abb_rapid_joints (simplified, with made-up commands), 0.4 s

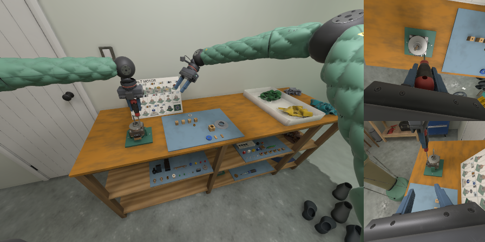R joints 114 19 -121 78 -15 73 85, 819 75 1162, -46 55 -70, 77 64 0, 50. L joints 113 59 -109 117 100 -85 69, 681 297 1102, 0 0 -100, 22 -98 0, 33. Torso joints 691. Camera 151 10 1461, 77 6 -63, 7 -100 0
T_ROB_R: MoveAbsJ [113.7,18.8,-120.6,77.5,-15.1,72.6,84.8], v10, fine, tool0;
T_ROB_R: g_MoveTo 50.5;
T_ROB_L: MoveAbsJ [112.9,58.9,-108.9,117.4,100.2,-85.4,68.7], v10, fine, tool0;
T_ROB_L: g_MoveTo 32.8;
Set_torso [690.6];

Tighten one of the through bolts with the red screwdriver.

T_ROB_L: MoveAbsJ [115.5,58.4,-112.2,117.6,100.9,-83.7,115.2], v40, fine, tool0;
T_ROB_L: g_MoveTo 18.4;
